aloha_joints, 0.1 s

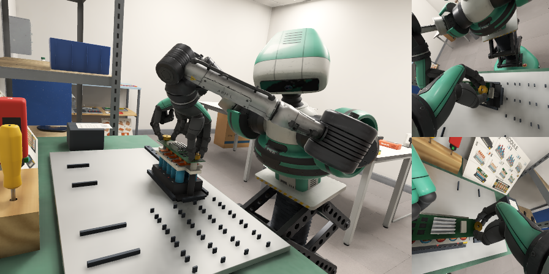R joints 148 34 -106 114 87 -92 102, 510 -83 125, 0 0 -100, 89 -45 0, 18, tips 15 30 124, 24 63 126, 6 62 125, -10 43 56, -22 42 51. L joints 117 28 -79 71 132 -110 -88, 511 83 127, 0 0 -100, 82 57 0, 18, tips 15 -30 124, 25 -62 126, 6 -63 125, -10 -42 56, -22 -42 51. Torso joints 122. Base. Camera 821 587 313, -54 -81 -24, -84 52 13
[2.044, 0.480, -1.385, 1.239, 2.312, -1.914, -1.531, 0.18, 0.015, -0.030, 0.124, 0.025, -0.062, 0.126, 0.006, -0.063, 0.125, -0.010, -0.042, 0.056, -0.022, -0.042, 0.051, 2.577, 0.586, -1.842, 1.990, 1.523, -1.611, 1.779, 0.19, 0.015, 0.030, 0.124, 0.024, 0.063, 0.126, 0.006, 0.062, 0.125, -0.010, 0.043, 0.056, -0.022, 0.042, 0.051, 0.122, 0.000, 0.000, 0.000]

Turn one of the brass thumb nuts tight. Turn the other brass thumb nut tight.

[2.045, 0.487, -1.383, 1.245, 2.314, -1.907, -1.516, 0.03, 0.015, -0.038, 0.122, 0.023, -0.057, 0.125, 0.006, -0.059, 0.124, -0.010, -0.042, 0.056, -0.022, -0.042, 0.051, 2.574, 0.592, -1.839, 1.993, 1.519, -1.603, 1.762, 0.03, 0.016, 0.035, 0.123, 0.023, 0.060, 0.125, 0.006, 0.061, 0.125, -0.011, 0.043, 0.056, -0.021, 0.041, 0.051, 0.122, 0.000, 0.000, 0.000]
